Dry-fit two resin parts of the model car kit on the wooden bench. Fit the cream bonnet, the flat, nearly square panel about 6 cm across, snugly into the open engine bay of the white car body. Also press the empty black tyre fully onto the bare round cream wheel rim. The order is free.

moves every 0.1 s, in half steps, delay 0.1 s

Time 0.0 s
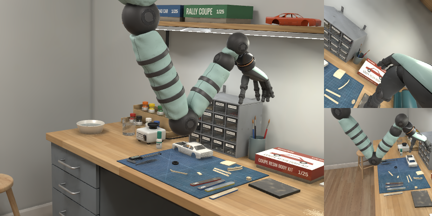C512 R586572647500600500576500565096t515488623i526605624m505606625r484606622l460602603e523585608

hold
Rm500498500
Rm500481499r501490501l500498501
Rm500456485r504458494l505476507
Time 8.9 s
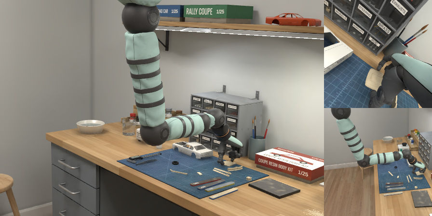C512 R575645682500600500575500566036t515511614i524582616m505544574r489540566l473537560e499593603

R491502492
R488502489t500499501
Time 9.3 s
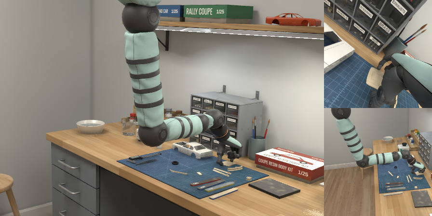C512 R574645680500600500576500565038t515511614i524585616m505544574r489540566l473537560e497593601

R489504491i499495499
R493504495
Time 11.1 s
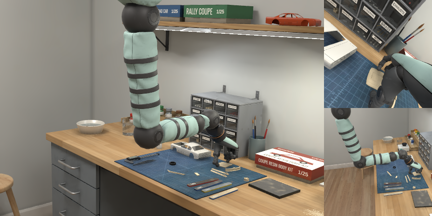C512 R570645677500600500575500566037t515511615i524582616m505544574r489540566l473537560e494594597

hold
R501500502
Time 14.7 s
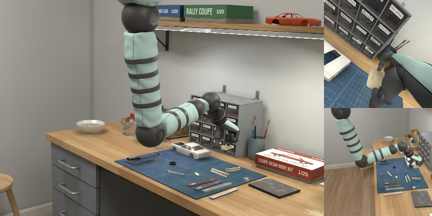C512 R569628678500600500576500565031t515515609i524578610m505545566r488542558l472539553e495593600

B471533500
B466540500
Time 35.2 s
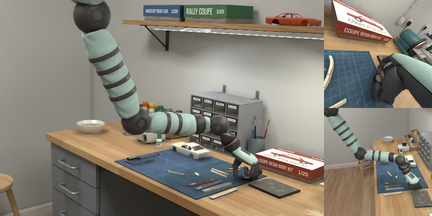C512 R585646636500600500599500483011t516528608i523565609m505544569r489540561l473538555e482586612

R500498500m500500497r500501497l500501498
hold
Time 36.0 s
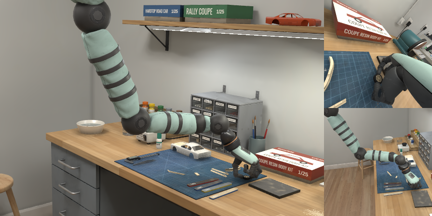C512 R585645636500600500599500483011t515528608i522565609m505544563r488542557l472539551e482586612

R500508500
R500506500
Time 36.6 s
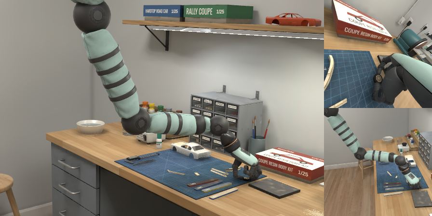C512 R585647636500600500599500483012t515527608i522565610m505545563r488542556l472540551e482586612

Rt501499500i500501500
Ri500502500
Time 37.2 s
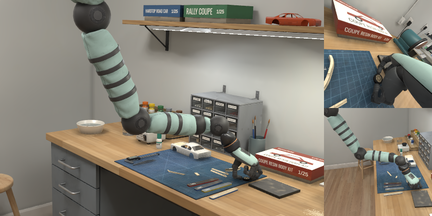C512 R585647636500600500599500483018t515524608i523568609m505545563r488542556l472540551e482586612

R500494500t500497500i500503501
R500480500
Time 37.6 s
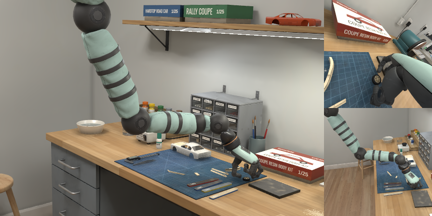C512 R585644636500600500599500483022t515521608i523571610m505545563r488542556l472540551e482586612

R496424498m500498507r500498506l501498505
R486420496500496500500m500500506r500499506l500499505
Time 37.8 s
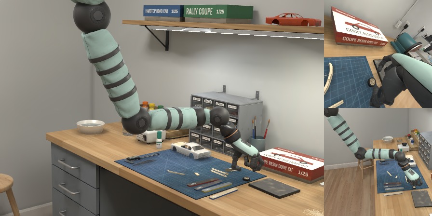C512 R585636636500600500599500483026t515518608i523575610m505543568r489541560l473538555e483586613

R475420492498492501500m500501505r500500504
R464422489498490501500r500500503
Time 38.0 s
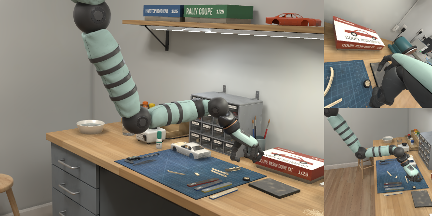C512 R583627635500600500599500485027t515517608i524576610m505543572r489540564l473537558e483586614

R469440492500492500500l500500501
R483474496498496501500l500500501
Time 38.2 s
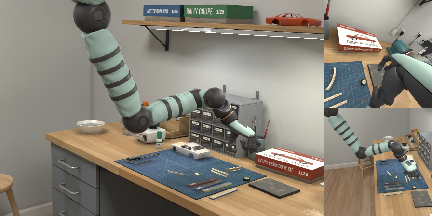C512 R579619634501600501599499489027t515517608i524576610m505544574r489540565l473538559e483586615

hold
hold
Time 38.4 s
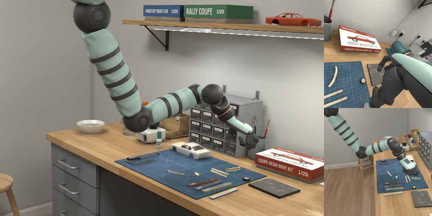C512 R578617634500600500600500490027t515517608i524576610m505544574r489540566l473538559e484585616

hold
hold
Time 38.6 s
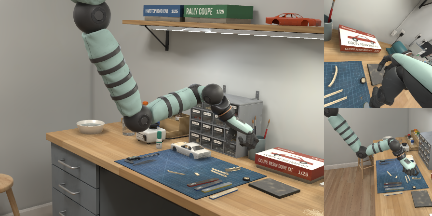C512 R578617634500600500600500490027t515517608i524576610m505544574r489540566l473538559e484585616

hold
hold
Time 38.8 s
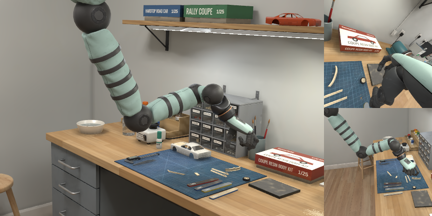C512 R578617634500600500599500490027t515517608i524576610m505544574r489540566l473538559e484585616

hold
hold
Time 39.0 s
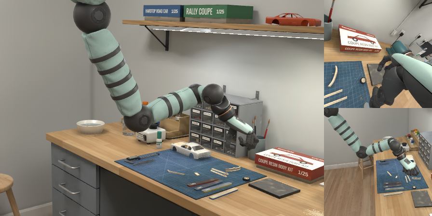C512 R578617634500600500599500490027t515517608i524576610m505544574r489540566l473538559e484585616

hold
hold
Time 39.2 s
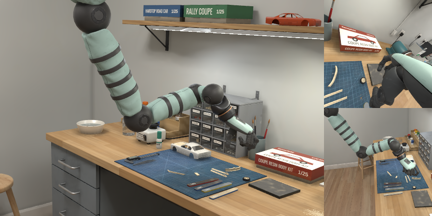C512 R578617634500600500599500490027t515517608i524576610m505544574r489540566l473538559e484585616

done
